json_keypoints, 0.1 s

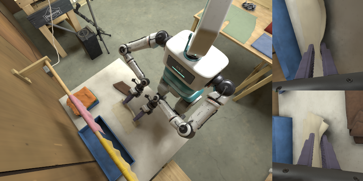R 465 -188 35, 78 -9 -62, -62 7 -78, 16. L 484 -19 34, 79 -8 -61, -61 7 -79, 16. Base. Camera 611 214 1152, -24 -35 -91, -78 62 -4
{"right": {"points": [371.4, -177.4, 109.9, 476.0, -189.3, 49.5, 453.5, -186.9, 21.0]}, "left": {"points": [389.2, -9.3, 107.4, 472.6, -17.5, 19.6, 494.7, -20.0, 48.4]}, "base": [0.0, 0.0, 0.000]}

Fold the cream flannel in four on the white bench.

{"right": {"points": [357.5, -175.8, 109.8, 462.1, -187.7, 49.5, 439.6, -185.3, 21.0]}, "left": {"points": [375.4, -7.7, 108.5, 458.7, -16.0, 20.6, 480.9, -18.4, 49.4]}}
